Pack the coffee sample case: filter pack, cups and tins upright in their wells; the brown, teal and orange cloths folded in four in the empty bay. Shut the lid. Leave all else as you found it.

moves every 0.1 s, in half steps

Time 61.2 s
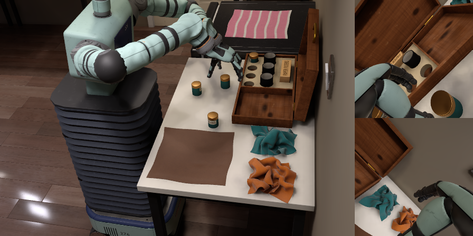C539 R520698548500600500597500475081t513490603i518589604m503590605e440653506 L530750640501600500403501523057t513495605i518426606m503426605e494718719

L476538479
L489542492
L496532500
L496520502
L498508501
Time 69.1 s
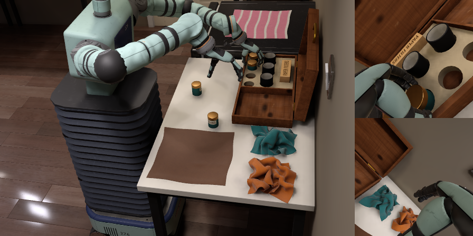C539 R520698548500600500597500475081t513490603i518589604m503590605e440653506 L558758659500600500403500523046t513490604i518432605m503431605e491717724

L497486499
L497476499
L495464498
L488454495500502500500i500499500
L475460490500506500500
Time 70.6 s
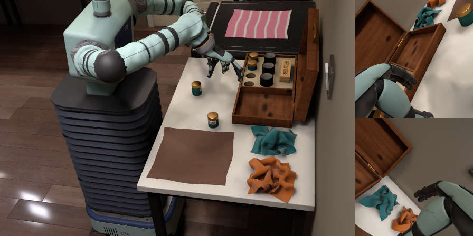C539 R520697548500600500597500475081t513490603i518589604m503590605e440653506 L517749639501600500423500564054t513494604i518427605m504427605e489716728

L420500462500526500500t500502500i500498500m500498500
L423502463499526503500
L426504466499526503500t500502500
L441510472501520502500m500499500
L456520480500514500500
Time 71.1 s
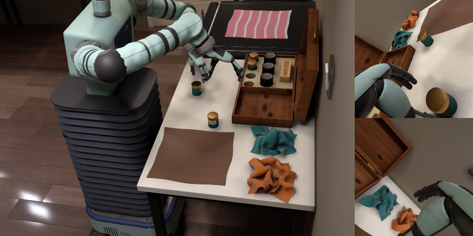C539 R520698548500600500597500475081t513490603i518589604m503590605e440653506 L499751630501600500439500579058t512496604i518426605m504426605e490721722

L474532489498508501500
L487540496
L493534499
L496522502
L498510501
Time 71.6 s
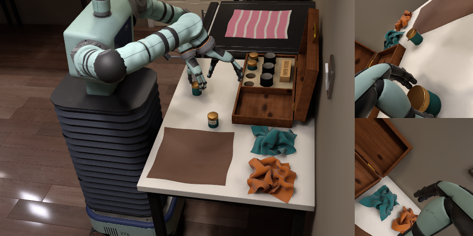C539 R520697548500600500597500475081t513490603i518589604m503590605e440653506 L496760629500600500440500580058t512496604i518426605m504425605e486728721

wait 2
Lt500496500i500503500m500503500
Lt500494500i500506500m500505500
Lm500505500
Lt500495500i500505500m500505500
Lt500495500i500505500m500505500
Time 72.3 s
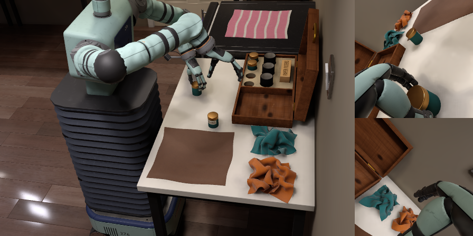C539 R520698548500600500597500475081t513490603i518589604m503590605e440653506 L496760629500600500440500580047t513490604i518431605m504431605e486728721

Li500505500m500505500
Lt500496500i500505500m500505500
Lt500496500i500505500m500505500
Lt500499500i500505500m500505500
Lt500498500i500501500m500501500
Lt501491499i499504499m500502499
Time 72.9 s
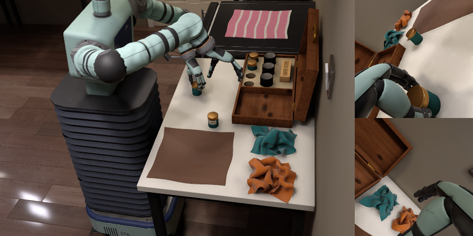C539 R520698548500600500597500475081t513490603i518589604m503590605e440653506 L496760629500600500440500580037t513488605i518438605m504438606e486728721

Lt501484497i499507498m500503498
Lt501483497i499509498m500505498
Lt501483497i500511498m500506499
Lm500507499
hold
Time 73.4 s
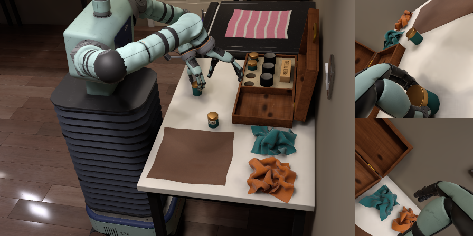C539 R520698548500600500597500475081t513490603i518589604m503590605e440653506 L496760629500600500440500580034t513485604i518439605m503438605e486728721

hold
L498486501
L498472501
L500458500
L503446501
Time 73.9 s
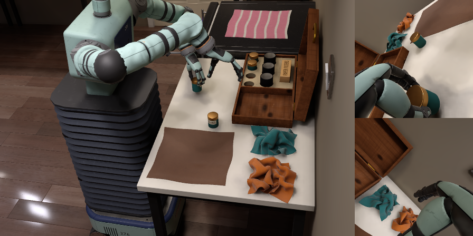C539 R520698548500600500597500475081t513490603i518589604m503590605e440653506 L496753629500600500440500580034t513485604i518439605m503438605e488726721

L516446505502496499500
L531456509500492500500
L548474514500484500500
L560488516500476500500
L570494518500472500500
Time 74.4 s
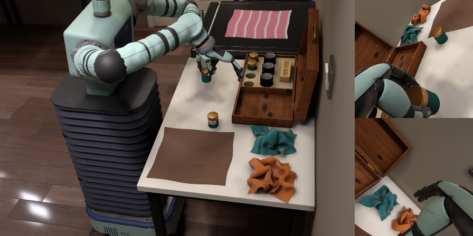C539 R520698548500600500597500475081t513490603i518589604m503590605e440653506 L509746632500600500429500571034t513485604i518439605m503438605e493717722

L576496522500472500500
L578498521499472498500
L578496521501472497500
L579496522501472497500e506500490
L578498521501472497500
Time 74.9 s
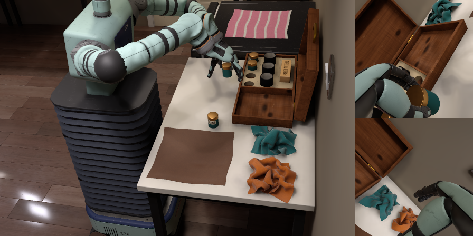C539 R520697548500600500597500475081t513490603i518589604m503590605e440653506 L531746638500600500413500549034t513485604i518439605m503438605e494715722

L578498521500472500500
L577496519499472498500
L568498519501472497500
L557502516501472497500
L544508511501482497500
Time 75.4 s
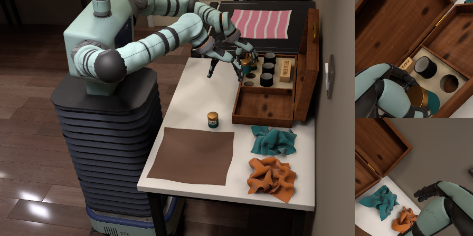C539 R520698548500600500597500475081t513490603i518589604m503590605e440653506 L551747643499600500403499525034t513485604i518439605m503438605e497714717

L534518510501492497500
L519520506
L504516503t500483496
L498508501
hold
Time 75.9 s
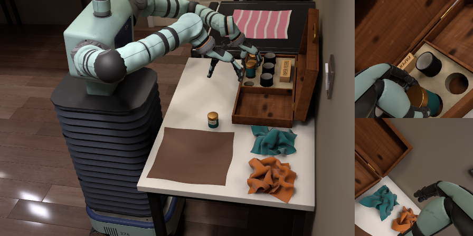C539 R520697548500600500597500475081t513490603i518589604m503590605e439653506 L555751644500600500403500523034t512485604i518439605m503438605e497716715

hold
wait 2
L497498499
L496502500
L496504500
L497504499
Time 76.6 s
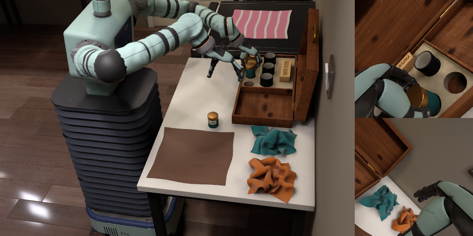C539 R520698548500600500597500475081t513490603i518589604m503590605e439653506 L554753644500600500403500523034t512485604i518439605m503438605e497717715

L498506501
L498506501
L498508501
L498508501
L498508501
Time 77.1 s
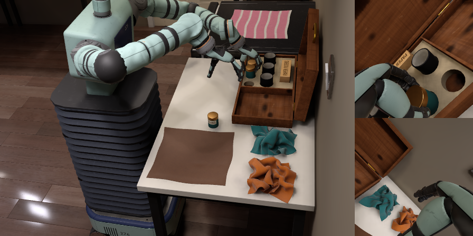C539 R520698548500600500597500475081t513490603i518589604m503590605e439653506 L554755644500600500403500523034t512485604i518439605m503438605e496718715

L497508499
L497508499
L498506501
L498504501
L498502501
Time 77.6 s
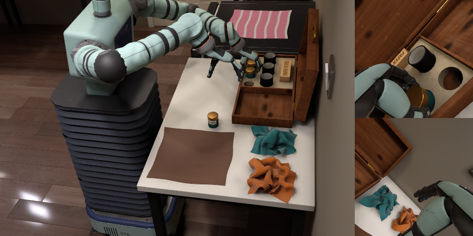C539 R520698548500600500597500475081t513490603i518589604m503590605e439653506 L554758643500600500403500523034t512485604i518439605m503438605e496720715

L498500501
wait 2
Lt501490499i499506499m501504499
Lt500498500i500501500m500501500
Lt500501500i500499500m500499500
Lt500501500i500498500m500498500
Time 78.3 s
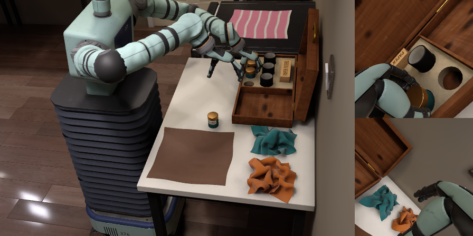C539 R520698548500600500597500475081t513490603i518589604m503590605e440653506 L554758643500600500403500523036t512486605i518438605m503437606e496720715

Lt500502500i500498500m500498500
Lt500502500i500498500m500497500
Lt500505500i500495500m500496500
hold
Lt501504500
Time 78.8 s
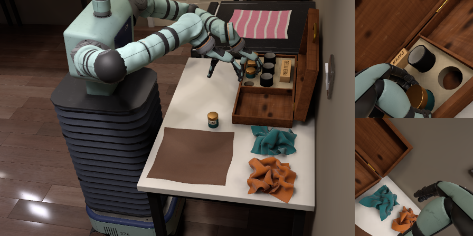C539 R520698548500600500597500475081t513490603i518589604m503590605e440653506 L554758644500600500403500523045t512490604i518433605m503432606e496720715

Lt501501500
Lt501499500
Lt500498500
Li499500500
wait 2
L498488501
L497476499
L494462496
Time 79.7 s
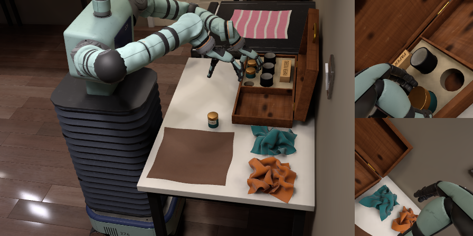C539 R520698548500600500597500475081t513490603i518589604m503590605e439653506 L554755643500600500403500523046t513490605i517432605m503432606e496719715

L491454491t500501500i500499500
L484460477500506500500
L473468460500512500500m500499500
L463484445501514502500
L454494432501518502500t500501500i500499500m500498500
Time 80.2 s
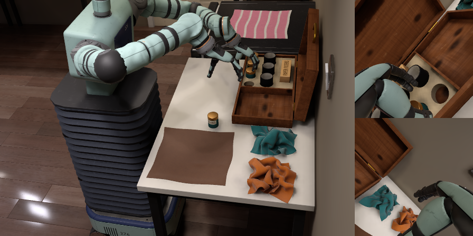C539 R520697548500600500597500475081t513490603i518589604m503590605e439653506 L549748635500600500405500530047t513491604i517431605m503431606e499716711

L451498426500520500500
L451498426499520498500t500502500i500498500m500498500
L451500426498518501500
L451500426498518501500t500502500i500498500
L451498426500520500500m500499500
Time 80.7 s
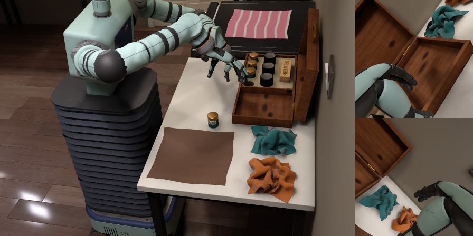C539 R520698548500600500597500475081t513490603i518589604m503590605e440653506 L534749612500600500413500549051t513493604i517429605m503429606e502720697

L449498427500520500500t500502500i500498500m500498500
L450500429498518501500i500499500
L452500428498518501500i500499500
L452498428500520500500t500501500i500499500
L452498428500520500500t500502500i500498500m500499500
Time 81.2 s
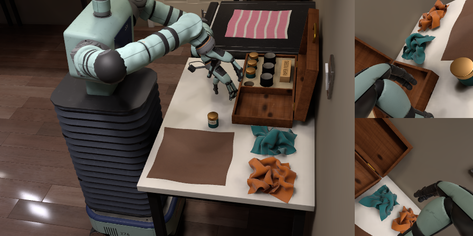C539 R520698548500600500597500475081t513490603i518589604m503590605e440653506 L522749593500600501422500563054t513494605i518427605m503427606e503721681

L450498429498518501500
L451500431498518501500m500498500
L459510442499516498500
L470520459499512498500
L482532478498508501500
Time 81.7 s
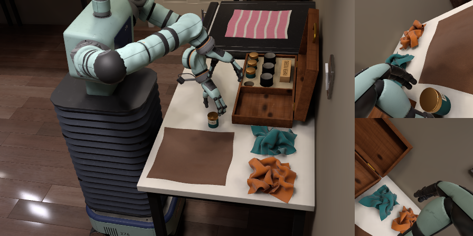C539 R520698548500600500597500475081t513490603i518589604m503590605e440653506 L510753575500600501433500575058t512496605i518426605m503425606e501722666

L491538491
L496534497
L498522501
L497508504
hold
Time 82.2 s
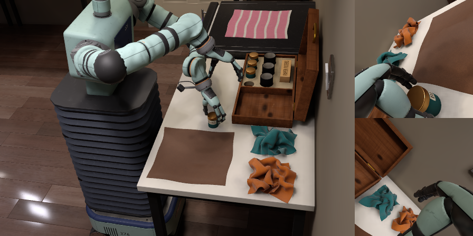C539 R520698548500600500597500475081t513490603i518589604m503590605e440653506 L510760574500600500434500575058t512496605i518426605m503425606e499726666

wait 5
L499498503
hold
hold
L499496503
Lt500495500i500505500m500505500
hold
Lt500495500i500505500m500505500
Lt500496500i500505500m500505500
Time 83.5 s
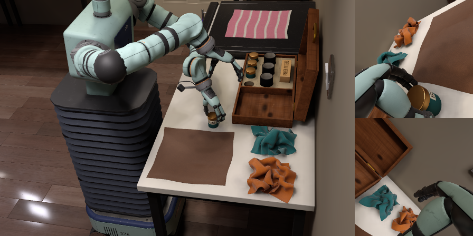C539 R520698548500600500597500475081t513490603i518589604m503590605e440653506 L510760575500600500434500575049t513491605i518430605m503430606e499726666

Lt500496500i500505500m500505500
Lt500496500i500505500m500505500
Lt500496500i500505500m500506500
Lt500496500i500505500m500506500
Lt500501500i500502500m500506500
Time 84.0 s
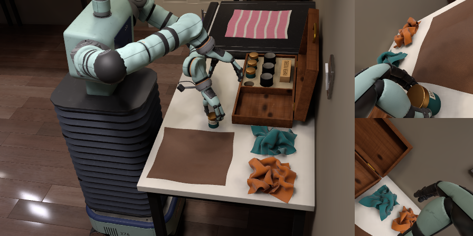C539 R520698548500600500597500475081t513490603i518589604m503590605e440653506 L510760575500600500434500575038t513487605i518437605m503437606e499726666

Lt500498500m500501500
Lt501490499i500505499m500502499
Lt501483497i500509498m500503498
Lt501482497i500510498m500505498
Lt501482496i500512497m501507498
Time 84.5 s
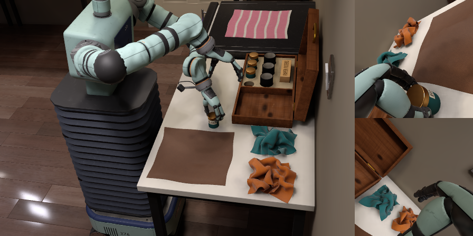C539 R520698548500600500597500475081t513490603i518589604m503590605e440653506 L510760575500600500434500575035t513485604i518438605m503438605e499726666

Lt501483497
hold
Li499511498
L497490504
L497480504
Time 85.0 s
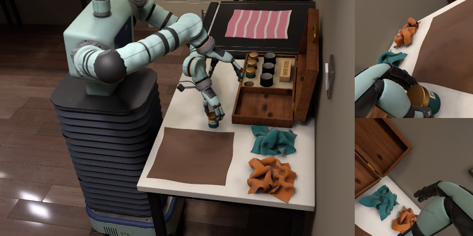C539 R520698548500600500597500475081t513490603i518589604m503590605e440653506 L510760575500600500434500575034t513486605i518439605m504439605e499726666

L499466503
L499452503
L505446509500498500500
L514450522500496500500
L525462536500492500500
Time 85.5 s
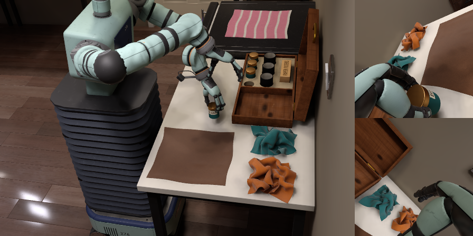C539 R520698548500600500597500475081t513490603i518589604m503590605e439653506 L511748577500600500433500574034t513486605i518439605m504439605e502721667

L534480550500484500500
L540492560500478500500
L544496565500478500500
L546496564500480500500
L547496566502480499500
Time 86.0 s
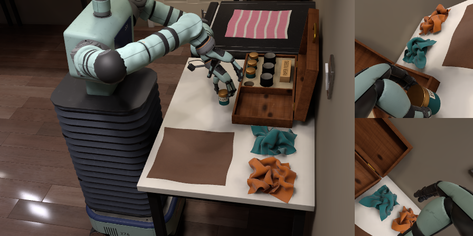C539 R520698548500600500597500475081t513490603i518589604m503590605e439653506 L523746592500600500420500561034t513486605i518439605m504439605e504720679

L545496567502478499500
L544498565500478500500
L546498564500480500500
L545498567500480500500
L545496567500478500500
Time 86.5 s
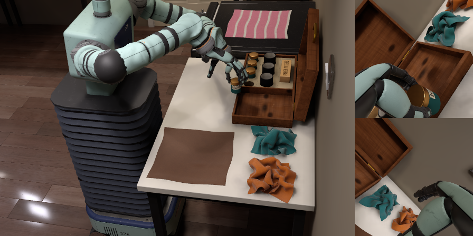C539 R520698548500600500597500475081t513490603i518589604m503590605e439653506 L537746610500600500410500543034t513486605i518439605m504439605e503719693

L546496564502478499500
L544498560502478499500
L540498556500478500500
L531504547499482498500
L524514537501490497500
